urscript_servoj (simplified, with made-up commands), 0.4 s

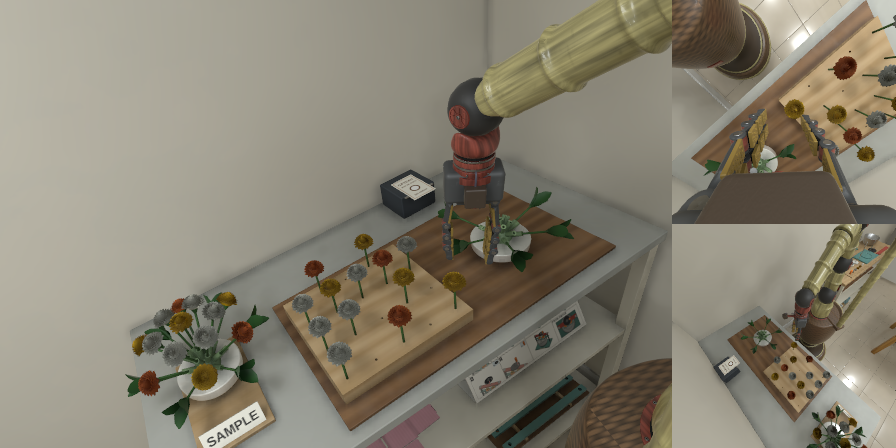R joints -26 -8 13 119 2 53 -134, 397 190 214, 4 5 -100, 35 93 6, 55. Torso joints 117. Base. Camera -161 455 761, 81 -5 -59, -21 -96 -20
servoj([-0.4606, -0.1434, 0.2310, 2.0752, 0.0309, 0.9234, -2.3367])
rq_move(149)
set_torso([0.117])
set_base([0.000, 0.000, 0.0000])

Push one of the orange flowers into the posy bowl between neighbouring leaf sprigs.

servoj([-0.4951, 0.0607, 0.2356, 1.9058, 0.2948, 1.1004, -2.3589])
set_base([0.000, 0.000, -0.0001])
